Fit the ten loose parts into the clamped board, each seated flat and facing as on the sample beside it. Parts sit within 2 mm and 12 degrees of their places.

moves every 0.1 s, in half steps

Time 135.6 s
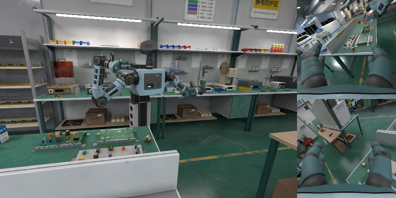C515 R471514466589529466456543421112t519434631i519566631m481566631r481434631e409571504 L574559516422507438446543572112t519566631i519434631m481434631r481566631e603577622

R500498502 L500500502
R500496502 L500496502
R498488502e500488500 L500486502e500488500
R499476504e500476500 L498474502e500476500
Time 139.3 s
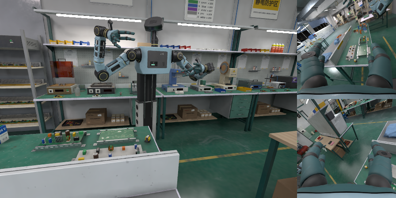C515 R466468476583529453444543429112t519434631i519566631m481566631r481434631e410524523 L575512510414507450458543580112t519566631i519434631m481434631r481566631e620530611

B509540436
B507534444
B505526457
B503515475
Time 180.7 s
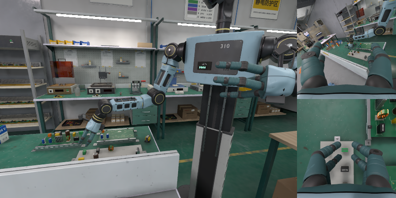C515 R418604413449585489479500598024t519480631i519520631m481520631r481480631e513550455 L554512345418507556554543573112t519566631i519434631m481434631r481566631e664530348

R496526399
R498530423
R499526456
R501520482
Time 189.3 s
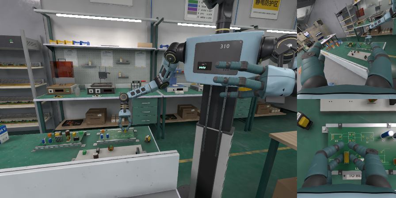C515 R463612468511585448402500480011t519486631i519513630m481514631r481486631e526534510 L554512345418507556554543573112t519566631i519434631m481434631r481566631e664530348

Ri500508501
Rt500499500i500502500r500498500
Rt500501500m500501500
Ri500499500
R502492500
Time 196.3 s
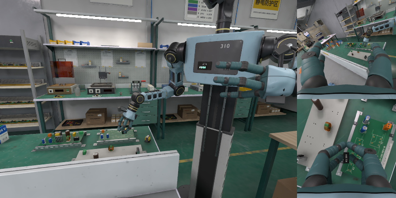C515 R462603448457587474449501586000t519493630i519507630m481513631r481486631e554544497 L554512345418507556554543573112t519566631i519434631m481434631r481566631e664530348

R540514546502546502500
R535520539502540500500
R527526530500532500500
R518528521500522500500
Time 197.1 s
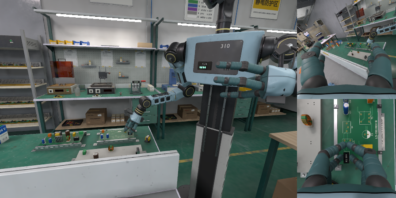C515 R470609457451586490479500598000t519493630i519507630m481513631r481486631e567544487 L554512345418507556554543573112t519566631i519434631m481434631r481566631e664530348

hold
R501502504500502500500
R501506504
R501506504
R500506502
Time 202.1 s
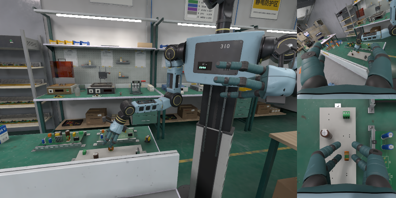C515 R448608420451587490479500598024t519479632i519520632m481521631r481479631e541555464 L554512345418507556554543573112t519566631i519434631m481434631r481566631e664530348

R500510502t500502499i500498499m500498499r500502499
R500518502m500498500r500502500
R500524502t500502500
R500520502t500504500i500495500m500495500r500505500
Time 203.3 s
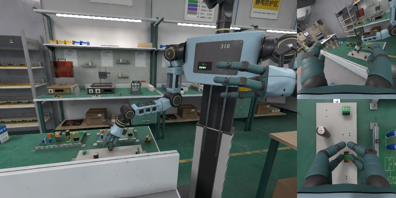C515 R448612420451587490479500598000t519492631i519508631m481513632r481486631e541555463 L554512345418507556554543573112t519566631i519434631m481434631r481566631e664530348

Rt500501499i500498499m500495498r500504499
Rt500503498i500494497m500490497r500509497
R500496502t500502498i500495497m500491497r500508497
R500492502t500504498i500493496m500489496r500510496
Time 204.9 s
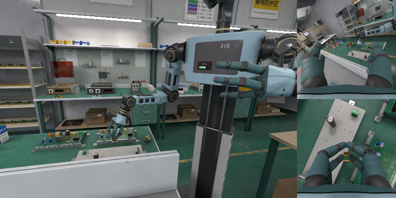C515 R451603429461587470438500579000t519493630i519507630m481512631r481487631e539551485 L554512345418507556554543573112t519566631i519434631m481434631r481566631e664530348

R514500538500450498500
R516500538500450498500
R514498538500450500500
R514498538500450500500
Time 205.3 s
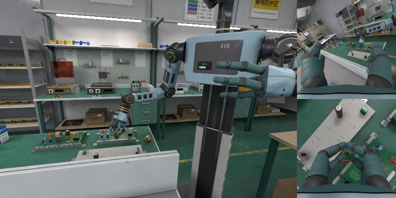C515 R454603435471587460418500557000t519493630i519507630m481512631r481487631e535546496 L554512345418507556554543573112t519566631i519434631m481434631r481566631e664530348

R516498538500450500500
R516500538500450500500
R517500540500450500500
R517500540500450498500
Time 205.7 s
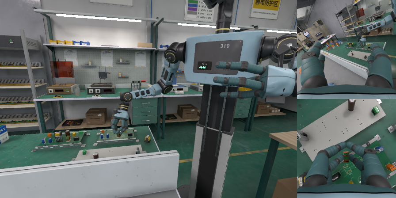C515 R457603440482587454406499534000t519493630i519507630m481512631r481487631e531540504 L554512345418507556554543573112t519566631i519434631m481434631r481566631e664530348

R517498540500450498500
R517498540500450500500
R516500538500450500500
R516502536500454500500
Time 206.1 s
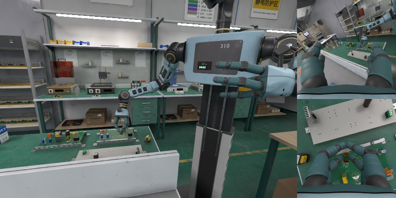C515 R460603448499587451400500502000t519493630i519507630m481512631r481487631e527536508 L554512345418507556554543573112t519566631i519434631m481434631r481566631e664530348

R513506532500460500500
R510512527500468500500
R509516519500478500500
R506514509
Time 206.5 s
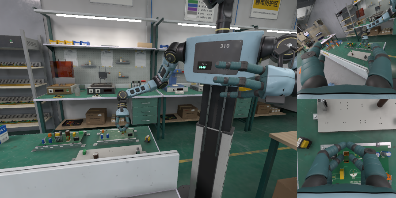C515 R462605452509587451402500482000t519493630i519507630m481512631r481487631e523534510 L554512345418507556554543573112t519566631i519434631m481434631r481566631e664530348

R503512504
hold
hold
hold
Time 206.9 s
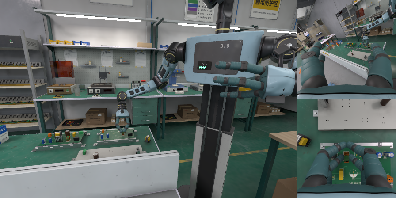C515 R462606453510587452402500480000t519493630i519507630m481512631r481487631e523534509 L554512345418507556554543573112t519566631i519434631m481434631r481566631e664530348

hold
hold
hold
R504498499
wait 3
R502500502
R502502502
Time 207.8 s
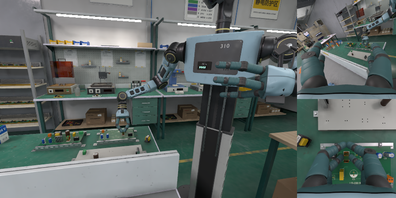C515 R462606452510587452402500480000t519493630i519507630m481512631r481487631e523534509 L554512345418507556554543573112t519566631i519434631m481434631r481566631e664530348

R502504502
R500504502
R500506502
hold
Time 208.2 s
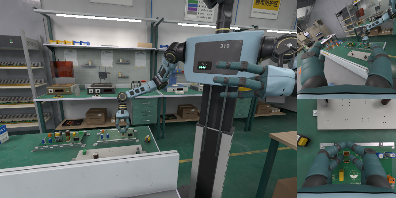C515 R462608453510587452402500480000t519493630i519507630m481512631r481487631e523535509 L554512345418507556554543573112t519566631i519434631m481434631r481566631e664530348

R502504500
hold
hold
hold
R502502502
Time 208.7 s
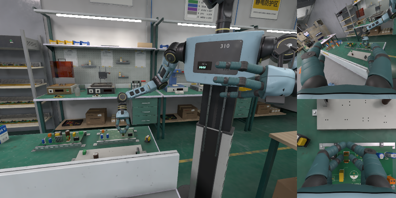C515 R462608452510587452402500480000t519493630i519507630m481512631r481487631e523535508 L554512345418507556554543573112t519566631i519434631m481434631r481566631e664530348

R502506502t500501500
Rt500498501i500501500m500497499r500503499
Rt500493501i500507501m500503500r500498500
Rt500489501i500511501m500507500r500495500
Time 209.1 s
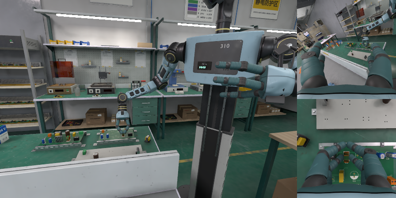C515 R462609453510587452402500480001t519491631i519508630m481512631r481487631e523535508 L554512345418507556554543573112t519566631i519434631m481434631r481566631e664530348

Ri500511501r500494500
Rm500505500
hold
Rr500499500
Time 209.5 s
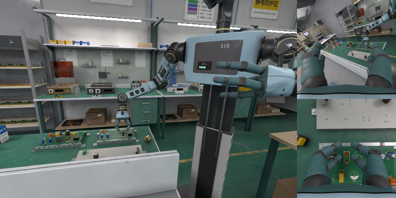C515 R463609453510587452402500480021t519482631i519518631m481519631r481481631e523535508 L554512345418507556554543573112t519566631i519434631m481434631r481566631e664530348

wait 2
R500498502
R500492502
R500484502
R502474500
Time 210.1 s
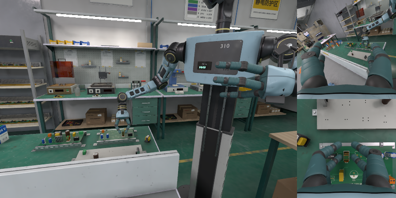C515 R462608453510587452402500480021t519482631i519519631m481519631r481481631e523535509 L554512345418507556554543573112t519566631i519434631m481434631r481566631e664530348

R504468497
R514472484
R525478466t500497500i500502500m500502500r500498500
R541488441
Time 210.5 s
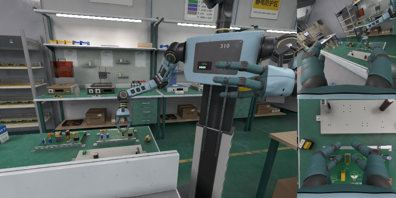C515 R464604450510587452402500480022t519481631i519519631m481519631r481481631e524534510 L554512345418507556554543573112t519566631i519434631m481434631r481566631e664530348

R556494418t500498500
R565498402500500500500
R572498395
R574498393500500500500
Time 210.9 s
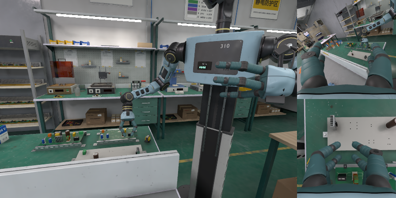C515 R475603433510587452402500480025t519479631i519521631m481521631r481479631e526537508 L554512345418507556554543573112t519566631i519434631m481434631r481566631e664530348

R574502393
R568506396500500500500
R564512405
R554514422
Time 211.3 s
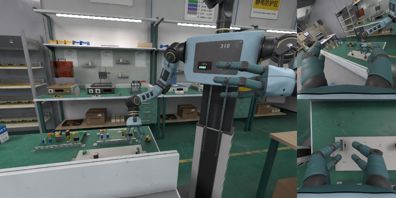C515 R485604417509588453402500480025t519479631i519521631m481521631r481479631e528542501 L554512345418507556554543573112t519566631i519434631m481434631r481566631e664530348

R541512441
R525508466
hold
hold
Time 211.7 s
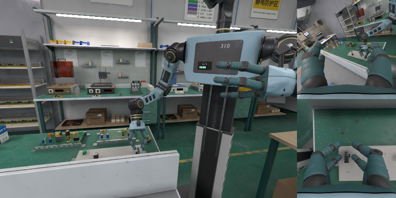C515 R491606409510588453402500480025t519479631i519521631m481521631r481479631e529545497 L554512345418507556554543573112t519566631i519434631m481434631r481566631e664530348

hold
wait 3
R501500504
hold
hold
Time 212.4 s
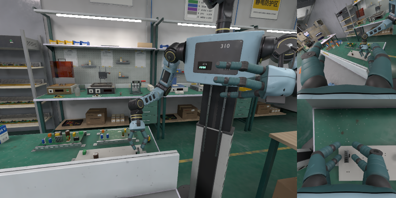C515 R491606409510588453402500480025t519479631i519521631m481521631r481479631e529545497 L554512345418507556554543573112t519566631i519434631m481434631r481566631e664530348

hold
R500510502t500502499i500497499m500497499r500502499
R500522502t500505499i500492498m500492498r500507498
R500526500t500501500i500498500m500498500r500501500
R500524500t500503500i500495499m500495499r500505499
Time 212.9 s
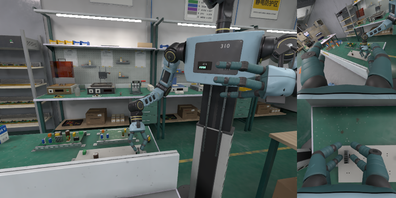C515 R491608409510588453402500480019t519482631i519517630m481517631r481482630e529545496 L554512345418507556554543573112t519566631i519434631m481434631r481566631e664530348

R500516502t500503501i500497501m500497501r500502501
R500510502t500505500m500496500r500503500
Rt500505500i500496501m500496501r500503501
Rt500505500i500495500m500495500r500504500
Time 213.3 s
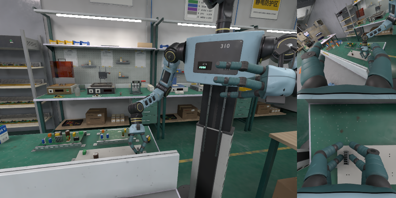C515 R490611409510588453402500480011t519486631i519513631m481513631r481485631e529546496 L554512345418507556554543573112t519566631i519434631m481434631r481566631e664530348

Rt500505500i500495500m500498500r500499500
Rt500505500i500494500m500501500r500499500
Rt500505500i500495500
Rt500505500i500495500
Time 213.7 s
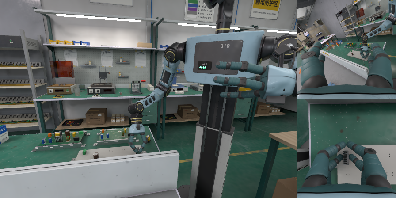C515 R490611409510588453402500480000t519492631i519507631m481513632r481484631e529546495 L554512345418507556554543573112t519566631i519434631m481434631r481566631e664530348

Rt500501499i500497498m500495498r500504499
R502500502t500505497i500491496m500488496r500510497
Rt500503498i500494497m500491498r500507498
hold
